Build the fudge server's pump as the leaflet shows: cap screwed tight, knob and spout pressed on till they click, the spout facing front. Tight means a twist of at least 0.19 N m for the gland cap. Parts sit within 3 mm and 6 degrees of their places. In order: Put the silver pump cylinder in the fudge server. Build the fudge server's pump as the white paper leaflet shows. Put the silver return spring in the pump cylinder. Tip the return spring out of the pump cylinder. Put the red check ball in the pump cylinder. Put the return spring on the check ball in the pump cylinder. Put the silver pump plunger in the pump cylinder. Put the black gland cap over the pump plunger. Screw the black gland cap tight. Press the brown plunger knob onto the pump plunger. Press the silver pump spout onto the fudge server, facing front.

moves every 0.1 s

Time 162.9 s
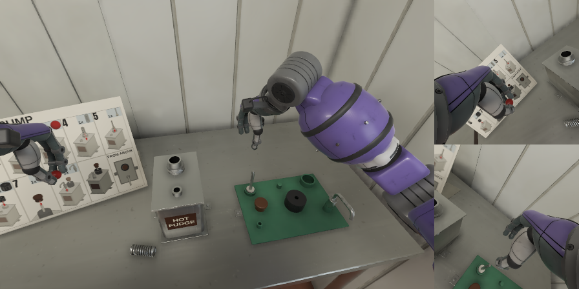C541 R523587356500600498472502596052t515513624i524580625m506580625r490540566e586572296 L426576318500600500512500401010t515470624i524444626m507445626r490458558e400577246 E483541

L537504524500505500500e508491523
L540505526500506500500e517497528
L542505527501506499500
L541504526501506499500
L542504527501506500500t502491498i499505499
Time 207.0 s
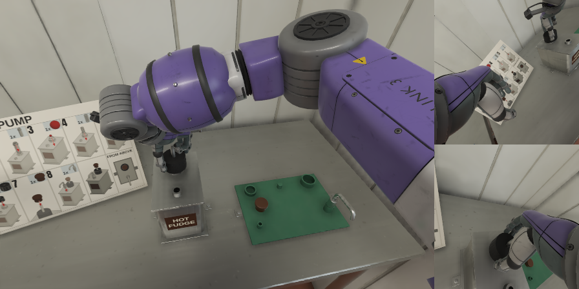C541 R475594345500600500540500592064t516507624i524586626m507586625r490540562e534524317 L397570294500600500487500401037t515479625i524427625m506427626r490460566e378531198 E483541

R501500499500444500500m500499500r500500504
R500501500500445501500r500500503e549495501
R500500500499444501500
R500500500499446500500e542497496
R501501501500450500500
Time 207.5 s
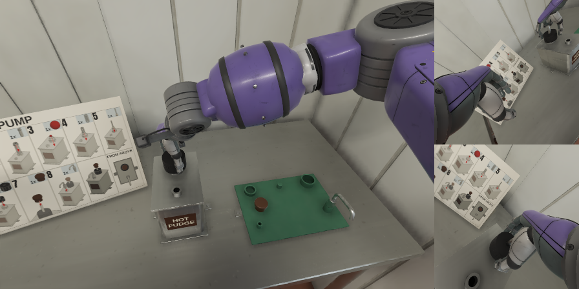C541 R475594344501600500444501583063t515508624i524586626m506585625r490541566e558522317 L397570294499600500487500401037t515479625i524427625m506427626r490460566e378531198 E483541

R500500501500455501500
R501500501499460501500e513496497
R500499502499463501500
R500499503499467501500
R499500502500468501500e504529502
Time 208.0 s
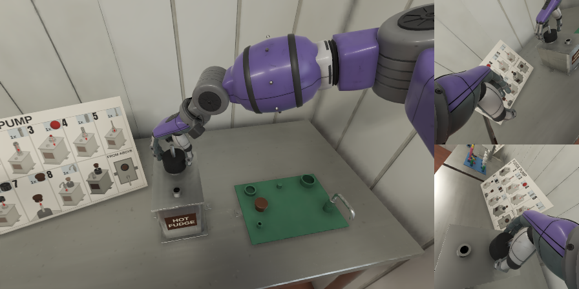C541 R475594345501600500404500529063t515508624i524585626m506585625r490541566e565522316 L397570294499600500487500401037t515479625i524427625m506427626r490460566e378531198 E483541

R499501502500465500500e500544503
R500501501500460500500e491548502
R501501500500456500500
R500499500500451500500
R499501500500447499500
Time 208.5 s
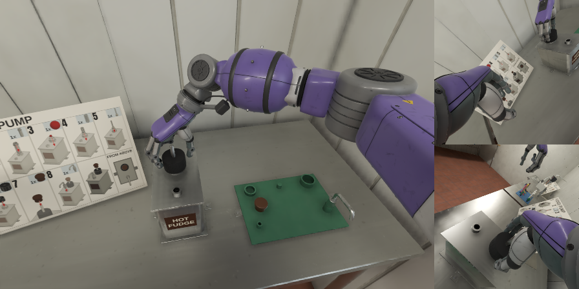C541 R475594345500600500412500453063t516508624i524585626m506585625r490541566e557540318 L397570294499600500487500401037t515479625i524427625m506427626r490460566e378531198 E483541

R499501500500444500500
R499500500500451500500
R500499499500473499500
hold
hold
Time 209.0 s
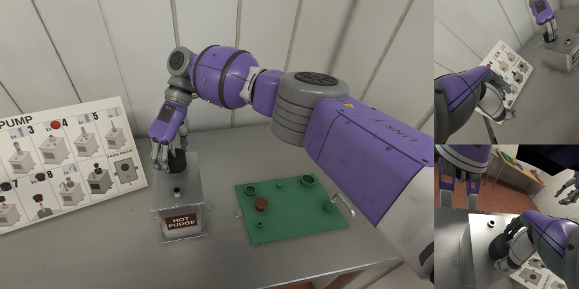C541 R475594345499600499449499414063t516508624i524585626m506585625r490541566e535541317 L397570294499600500487500401037t515479625i524427625m506427626r490460566e378531198 E483541

R500501501501500499500
hold
hold
hold
Rt499501500i500499500m500498500
R500500500500502500500t499505500i500495500m500495500
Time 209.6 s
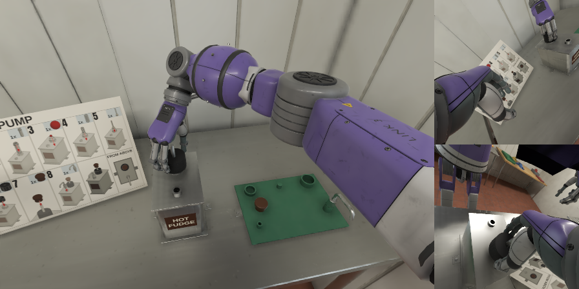C541 R475594345500600500449500414063t515508624i524585626m506585625r490541566e535541317 L397570294499600500487500401037t515479625i524427625m506427626r490460566e378531198 E483541

R500500500500503500500m500495500
R500500500500508500500i500496500m500495500
R500500501500525500500t500499500i500495500m500495500e535500504
R501501501500544500500i500495500m500499500
R502500500500555500500t501500500i500499500
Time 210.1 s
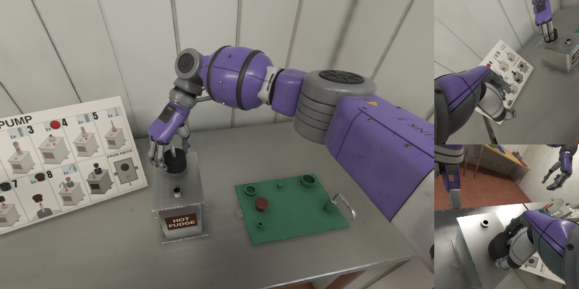C541 R475594345501600500422501437055t514510625i524580626m506579626r490541566e548541318 L397570293500600499487499401037t515479625i524427625m506427626r490460566e379531198 E483541

R502499501500556501500t501508500i499497500m500496499r500500499e555490496
R501499501500550501500t501516499i499494499m500492498r500500497e541479495
R501500501501544501500t501519497i499491498m500489497
R500500501501540501500i499490498r500500497
R500500500500538501500t501518497i499489499m499487498r500500497e507476498
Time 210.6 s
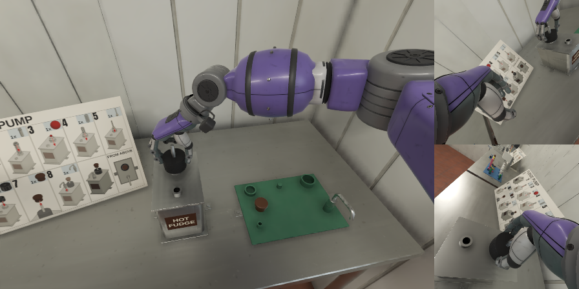C541 R475594345501600500402501519051t515514624i524579625m507580625r490541563e567533316 L397570294500600500487500401037t515479625i524427625m506427626r490460566e378531198 E483541

R501500500500536501500
R501500500500537501500r500500497
R501500500500541500500m500488497r500500497e490495502
R500500500500546500500
R500500500500550500500r500501497
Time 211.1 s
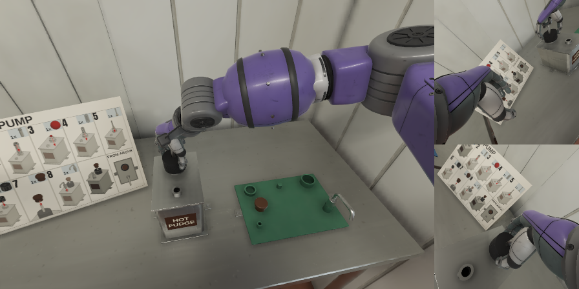C541 R475595345500600500439500579051t515513624i524579626m507580626r490541559e563528317 L397570294499600500487499401037t515479625i524427625m506427626r490460566e378532198 E483541

R500500500500554500500e463503506
R500500500500556500500
R500500500500556499500t501519497r500501499e450505501
R500500500500556499500
R500500500500557499500
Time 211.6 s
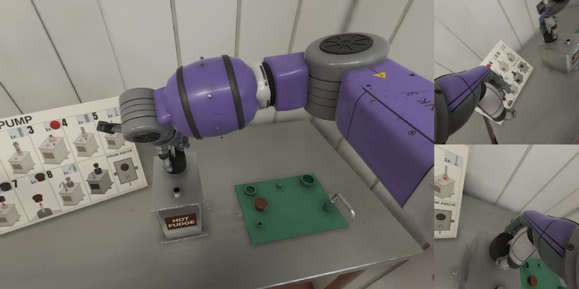C541 R475595345499600500532500595051t514513624i524578626m507579625r490542556e541531318 L397570294499600500487500401037t515479625i524427625m506427626r490460566e378531198 E483541

R500500499500557499500e451510492
R501500499499557498500e451497489
R500500499499557499500
R499499499500556499500e459509485
R500499499500540500500
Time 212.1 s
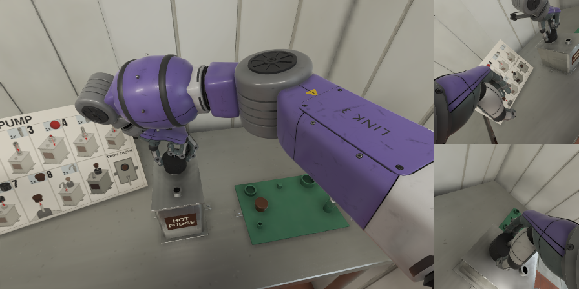C541 R475594345500600501597500522051t513513624i524578626m507579625r490542556e519534313 L397570294499600500487499401037t515479625i524427625m506427626r490460566e378531198 E483541

R499500499500519500500t504520497r500501500
hold
R499499499
Rt503518498i499492499m499490498
R499499500499499500500t501508499i499496499m500495499
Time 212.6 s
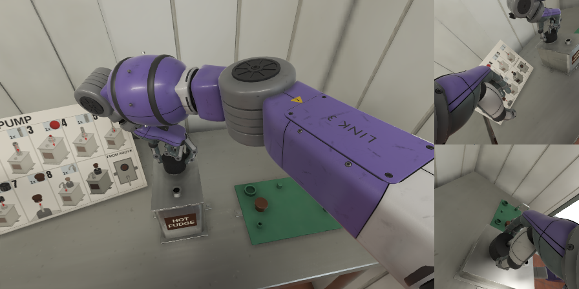C541 R475594345500600501600500506051t515513624i524578626m507579626r490543556e515535312 L397570293499600500487500401037t515479625i524427625m506427626r490460566e378531198 E483541

R500499500499498500500t499500500i499500500m501500500
R500500499500496500500t499499500i500501500m500501500
R500500500500494500500t499498500i500501500m500502500
R499500500500479500500t499498500i500502500m500502500e510485504
R500500500500460500500t499496500i500503500m500504500
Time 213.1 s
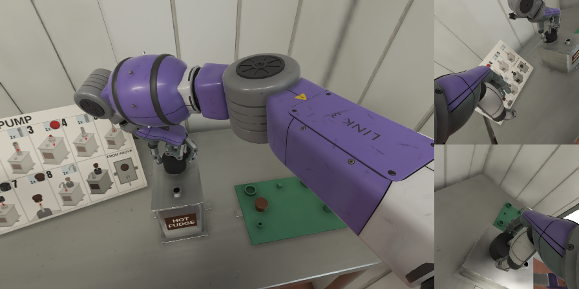C541 R475594345500600500598500521056t514510624i524581626m507582626r490543556e518533313 L397570294500600500487500401037t515479625i524427625m506427626r490460566e378531198 E483541

R501499500500448500500t500497500i500506500m500504500r500498504e533476511
R501501499499445500500t501498500i500505500r500497506
R501500500500445500500t501500500i500502500r500497507
R500500500500445500500r500499506
R500499500500444500500r500500504
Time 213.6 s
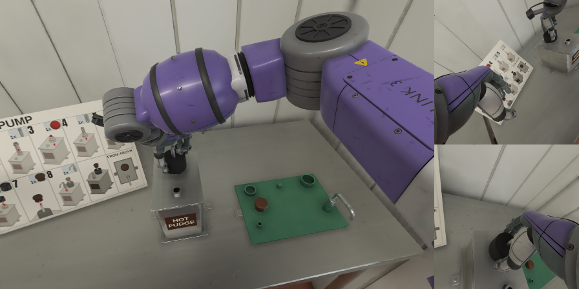C541 R475595345500600500537500593063t515508624i524586626m507586626r490540563e537524318 L397570294500600500487500401037t515479625i524427625m506427626r490460566e378532198 E483541

R500500499500444500500e549493502
R501500500500444500500r500500501
R500499500499446501500r500500501e544496497
R500500501499449501500
R500500501499453501500
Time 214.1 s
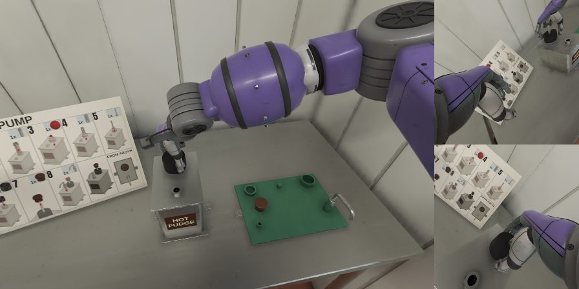C541 R475595345501600500442500581063t515508624i524585626m507586626r490540566e560522317 L397570294500600500487500401037t515479625i524427625m506427626r490460566e378531198 E483541

R501500501499458501500e515495497
R500499502500462501500
R500499503500467501500
R499499503500468500500e505523501
R499500502500466500500e502541502
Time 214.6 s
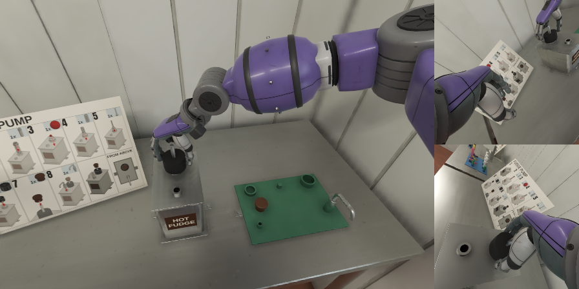C541 R475594345501600500404501527063t515508624i524585626m507586626r490540566e565524316 L397570294499600500487500401037t515479625i524427625m506427626r490460566e378531198 E483541

R500500501500461500500e495549502
R501501500500458500500
R500501500500452500500
R499500500500447500500
R499500500500443500500
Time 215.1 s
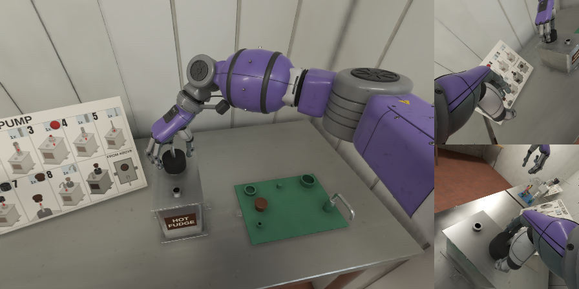C541 R475595345500600500414500449063t515508624i524585626m507586626r490540566e553541318 L397570294499600500487500401037t515479625i524427625m506427626r490460566e378531198 E483541

R499500500500447500500
R499500499500467499500
R500499499501487499500
hold
hold
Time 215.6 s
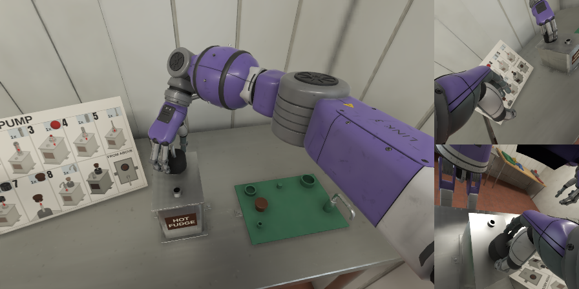C541 R475594345499600500449499414063t515508624i524585626m507586626r490540566e535541317 L397570294499600500487500401037t515479625i524427625m506427626r490460566e378531198 E483541

hold
hold
R499501501
hold
hold
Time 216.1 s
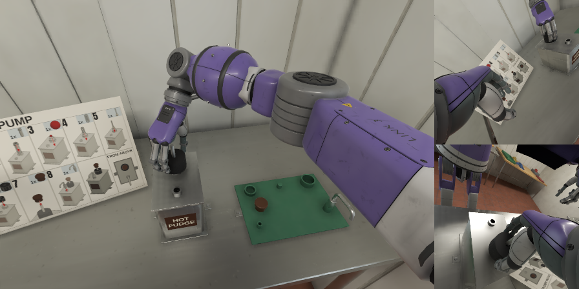C541 R475595345500600500449500414063t515508624i524585626m507586626r490540566e535541317 L397570294499600500487500401037t515479625i524427625m506427626r490460566e378531198 E483541

hold
R499500500500501499500t500506500i500496499m500495499
R500500500500502500500
R500500500500503500500i500495500m500495500
R500500500500507500500t500499500i500495500m500495500
R500500501500525500500t501499500i500495500e534500504
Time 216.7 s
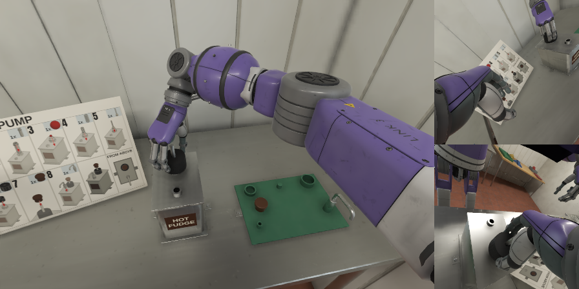C541 R475595345500600500445500417054t514512624i524581625m507581625r490540566e537541317 L397570294499600500487500401037t515479625i524427625m506427626r490460566e378531198 E483541

R501500501500545500500t501501500i499500500m500499500
R502500501500554500500t501510499i499498500m500498499r500500499
R502500500500555501500t502517499i499494500m500495499r500500497e554491496
R500500500500550501500t502520497i499490499m499491498e541480496
R500500500500544501500t502518498r500500497
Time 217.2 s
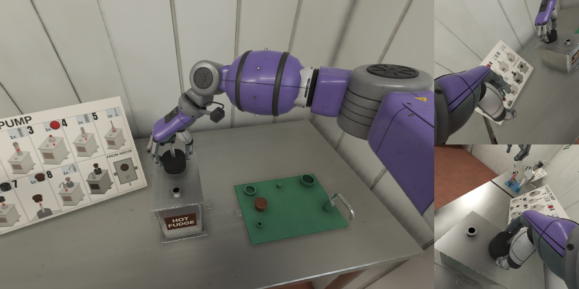C541 R475595345501600500401501490052t515514624i524581625m507580625r490540564e563537317 L397570294499600500487500401037t515479625i524427625m506427626r490460566e378531198 E483541

R500500499500540501500t502519497i499488499m499489498r500500497
R500500499500538501500i499489499m500490498e507475498
R499500499500536501500r500500497
R499500499500536501500r500500497e495485500
R499501499500540500500
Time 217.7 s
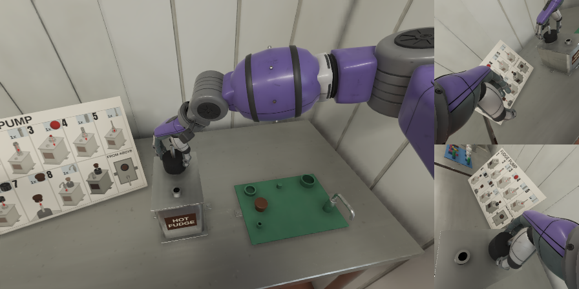C541 R475595345500600500416500555051t514513624i524579625m506579625r490540560e566527316 L397570294499600500487500401037t515479625i524427625m506427626r490460566e378532198 E483541

R499500500500545500500i499490499r500501497
R499500500500549500500e474504505
R499500500500553500500
R498500500501556500500t503520497r500501499e454504504
R498500500501557499500
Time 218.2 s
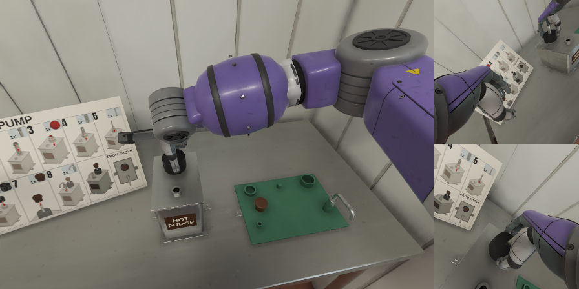C541 R475595345499600500490500600051t513513624i524579626m506579625r490542557e552529319 L397570294499600500487499401037t515479625i524427625m506427626r490460566e378531198 E483541

R499500501500557499500e448508498
R499500501500557499500
R499500501500556499500e452511492
R499501500500556499500e452503489
R499501500500556499500t506521497r500501500e453496486
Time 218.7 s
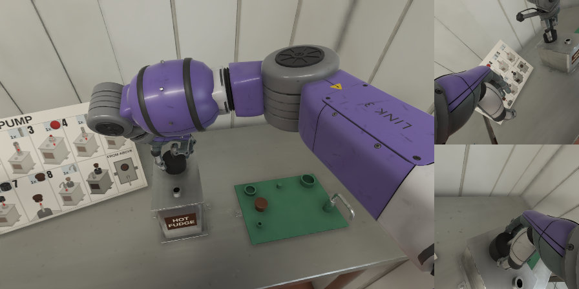C541 R475595345499600500580501560051t512513624i524579626m506579625r490542556e527533316 L397570294499600500487499401037t515479625i524427625m506427626r490460566e378531198 E483541

R499500501500556499500
R499500501500543500500
R499500500499521500500
Rt507520498
hold
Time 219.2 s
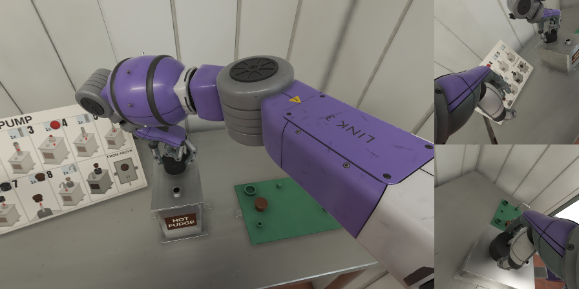C541 R475595345500600501600500506051t512513624i524579626m506580625r490543556e515535312 L397570294499600500487500401037t515479625i524427625m506427626r490460566e378531198 E483541

R500500500500500500500
hold
hold
hold
hold
R499500502499499500500t503511499i499494499m500494499
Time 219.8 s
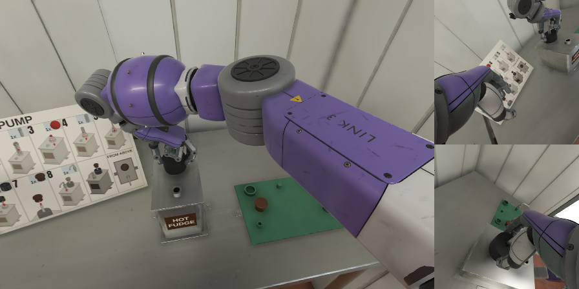C541 R475595345500600501600500506051t514513624i524579626m506580625r490543556e515535312 L397570294499600500487500401037t515479625i524427625m506427626r490460566e378531198 E483541

R499500502499497500500t500501500i500499500m500499500
R500500501499495499500t500499500i500501500m500501500
R500500501499491499500t500498500i500501500m500501500
R499500501499474500500t501498500i500502500m500502500e514484506
R500500500499456500500t501498500i500503500m500503500
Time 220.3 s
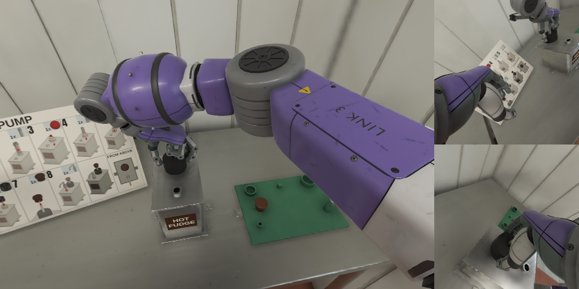C541 R475595346500600501594500534057t513511624i523582626m505583626r490543556e518532313 L397570294500600500487500401037t515479625i524427625m506427626r490460566e378531198 E483541

R501500499500447500500t501496500i500504500m501504500r500499503e535477511
R501501499500445500500t501497500m501503500r500498506
R500499499499445500500r500497507
R500500499499445500500t501500500r500498506
R500500500500446500500r500499504
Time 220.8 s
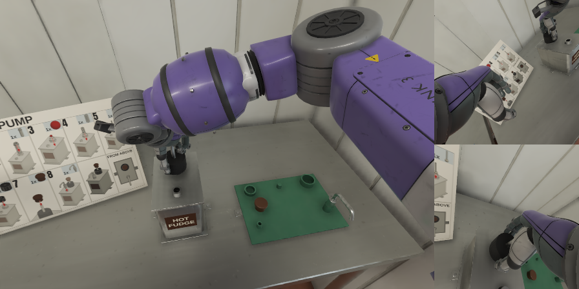C541 R475595345500600500521500598063t515508624i523586626m506586626r490540564e539523318 L397570294500600500487500401037t515479625i524427625m506427626r490460566e378532198 E483541

R500500500500445500500e549494502
R501500499499445500500
R501499500499445501500r500500501e544496497
R500499501500450501500
R500500501500456501500
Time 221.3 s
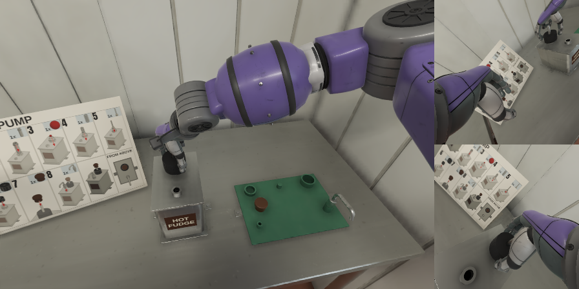C541 R475595345501600501432500573063t515508624i523586626m506586626r490540566e560521317 L397570294499600500487500401037t515479625i524427625m506427626r490460566e378531198 E483541

R500500501499460501500
R500500502499465501500
R500499502499468501500
R499500502500469500500e503523502
R499500502500465500500e501540502
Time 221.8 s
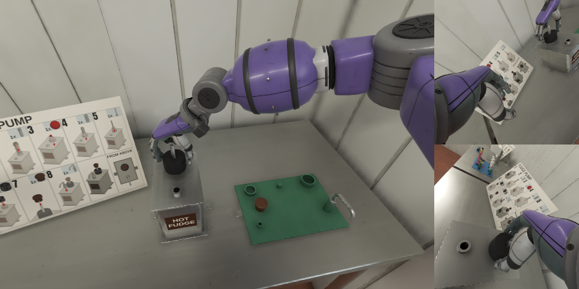C541 R475595345501600501402501519063t515508624i523586626m506586626r490540566e565524316 L397570294499600500487500401037t515479625i524427625m506427626r490460566e378531198 E483541

R500500501500461500500e494548502
R501500500500458500500
R500502499500451500500
R499500501500447500500
R499500500500445500500
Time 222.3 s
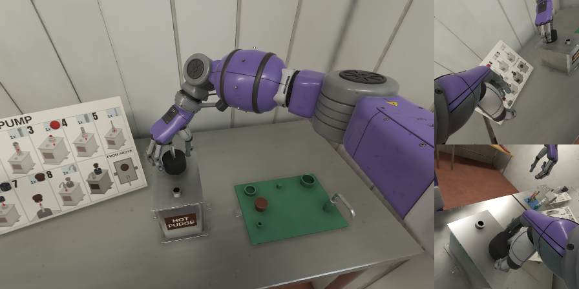C541 R475595345499600500420499439063t515508624i523586626m506586626r490540566e552541318 L397570294499600500487499401037t515479625i524427625m506427626r490460566e378531198 E483541

R499500499500449500500
R499500499500468499500
R500499500501488498500
hold
hold
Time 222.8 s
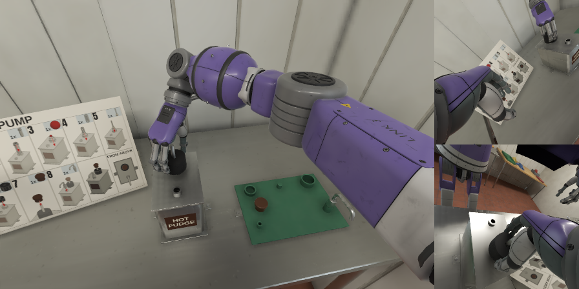C541 R475595345500600500449500414063t515508624i523586626m506586626r490540566e534541317 L397570294499600500487500401037t515479625i524427625m506427626r490460566e378531198 E483541

hold
Rm500499500
R499500500500501500500t500505500i500496500m500495500
R500500500500502500500
R501501500500503500500i500496500m500495500
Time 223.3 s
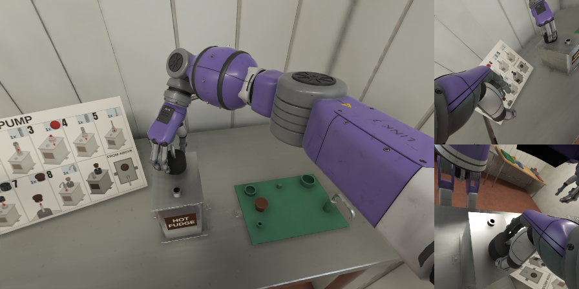C541 R475595345500600500448500415056t515512624i523582626m506582626r490540566e535541317 L397570294499600500487500401037t515479625i524427625m506427626r490460566e378531198 E483541

R500501500500508500500t500504500i500495500m500495500
R500501501500525500500t500499500m500498500e535500504
R501500501500544500500i500499500m500500499
R502500500500555500500t501507500i500498500m500497499r500500499
R501500500500555501500t502515498i499495499m500493498r500500497e555490496
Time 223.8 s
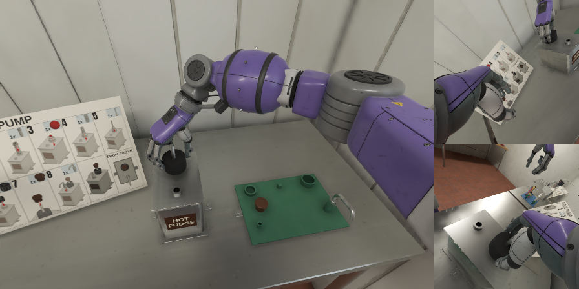C541 R475595345501600500407501463054t514512625i524581626m507581625r490540566e554541318 L397570294499600500487500401037t515479625i524427625m506427626r490460566e378531198 E483541

R500500500500550501500t502520497i499490499m499489498
R500500500500543501500r500500497e527475496
R500499500500539501500t501519497i499489499m499488498r500500497
R500499500500537501500i499490499m500489498
R500500499500537501500r500500497e505496499
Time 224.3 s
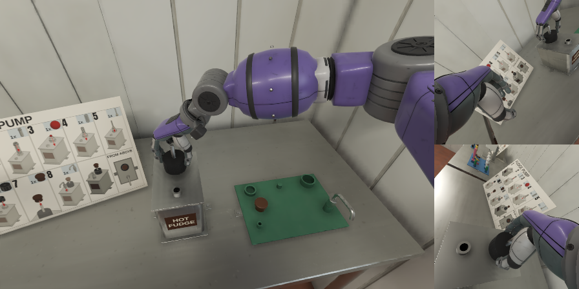C541 R475595345501600500407501536051t514513624i524579625m506579625r490540561e567530316 L397570294499600500487500401037t515479625i524427625m506427626r490460566e378531198 E483541

R499500499500537500500r500500497e502515500
R499500500500544500500e494522501
R500500500500551500500r500501498
R499500500500554501500
R499500500500556500500e460506505
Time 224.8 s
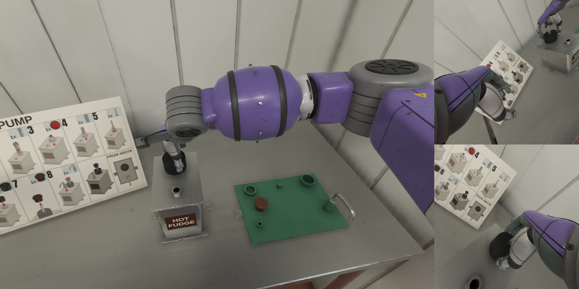C541 R475596345499600499466500594051t513513624i524579625m506579625r490541558e561537317 L397570294499600500487500401037t515479625i524427625m506427626r490460566e378531198 E483541

R499500500500556499500i499491499r500501499
R499500500501557499500e447501501
R499500500500557499500e447500498
R499500500500558499500t505520498r500501499e446492495
R500500500499557499500e447482492
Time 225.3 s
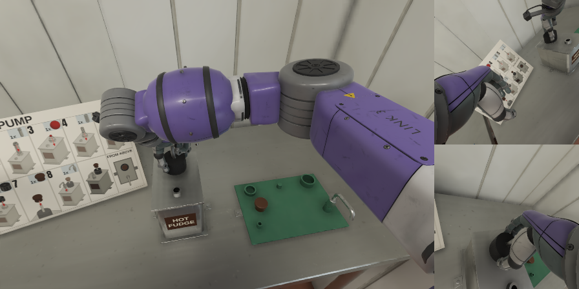C541 R475596345499600500562500578051t512513624i524578625m506579625r490542556e536537318 L397570294499600500487499401037t515479625i524427625m506427626r490460566e378531198 E483541

R500500500499557499500e449481488
R499500500500557499500e452490485
R498499500500555499500
R499499500499536500500
R499500500499515500500
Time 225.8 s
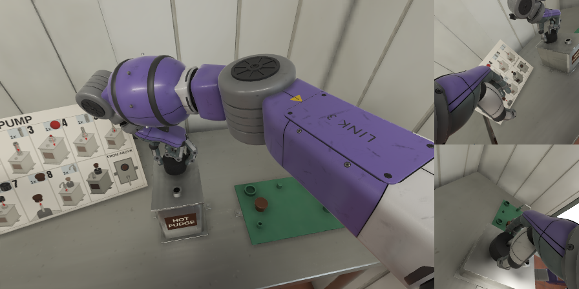C541 R475596345500600500600500507051t512513624i523579626m506580626r490543556e515535312 L397570294499600500487499401037t515479625i524427625m506427626r490460566e378531198 E483541

hold
Rt506519497m500488497
R500500500500500500500
hold
hold
hold
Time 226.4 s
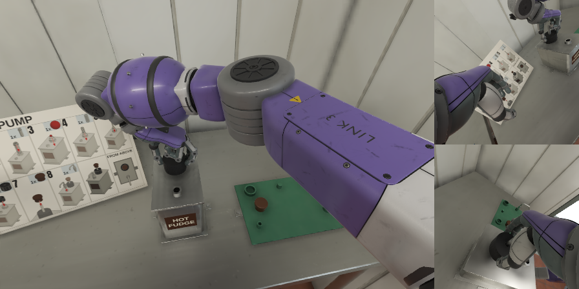C541 R475596345500600501600500506051t513513624i524579626m506580625r490543556e515535312 L397570294499600500487500401037t515479625i524427625m506427626r490460566e378531198 E483541

R499500501499499500500t505518498i499492499m500490498
R499499501499497500500t502508499i500496499m500495499
R499499501499495500500t500499500i500501500m500501500
R499500501499491500500
R499500501499474500500t500498500i500502500m500502500e513484506
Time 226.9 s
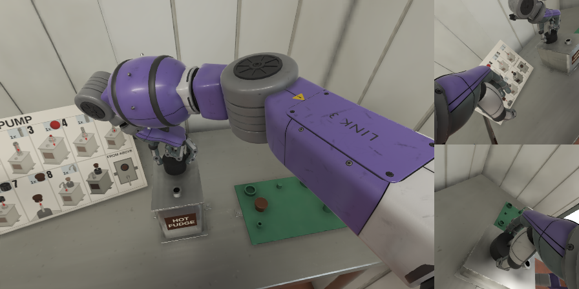C541 R475596345500600501598500518055t513512624i523581626m506582626r490543556e516534312 L397570294499600500487500401037t515479625i524427625m506427626r490460566e378531198 E483541

R500500500499456499500t500498500i500502500m500502500
R501499499499446499500t500496500i500504500m500503500e535476511
R501501498499445500500t501497500m501503500r500498504
R501500499499445500500r500499505
R500500499499446500500r500500507
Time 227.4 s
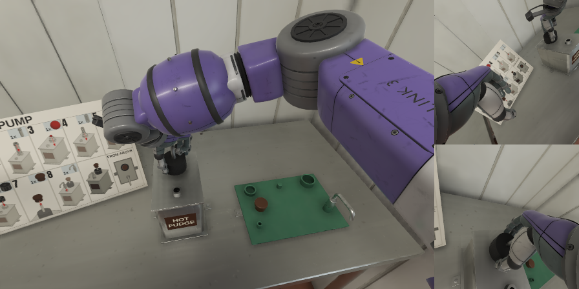C541 R475596345500600500539500592062t514508624i523585626m506585626r490541560e534524317 L397570294500600500487500401037t515479625i524427625m506427626r490460566e378531198 E483541

R500499500500446500500t501500500r500499506
R500500500500446501500r500499505e548494502
R500500499499445501500
R500500500499445500500e543496497
R501500501500451500500
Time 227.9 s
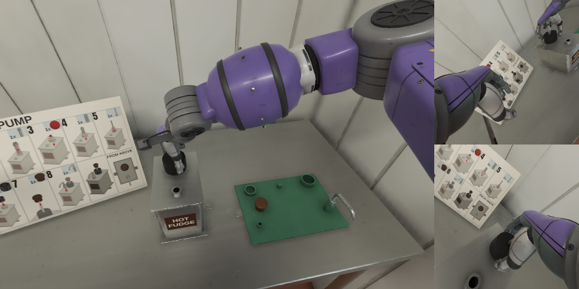C541 R475596345501600500444500583062t515508624i523585626m507585626r490540566e557521317 L397570294499600500487500401037t515479625i524427625m506427626r490460566e378531198 E483541

R500500501499456501500
R500500501499461501500e512494497
R500499502499465501500
R500498502500468501500
R499500502500469501500e506528502
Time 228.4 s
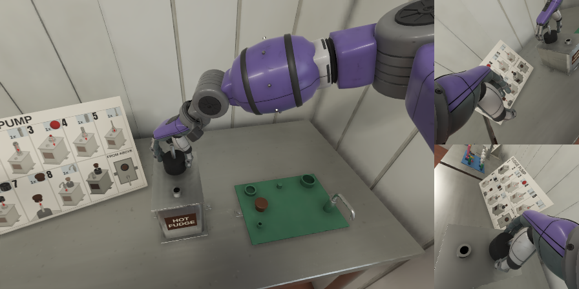C541 R475595345500600501405500531062t515508624i523585626m507585626r490540566e564520316 L397570294499600500487500401037t515479625i524427625m506427626r490460566e378531198 E483541

R499500502500465500500e504545503
R500501501500461500500e495550502
R501501500500457500500
R500500500500452500500
R499500500500448500500
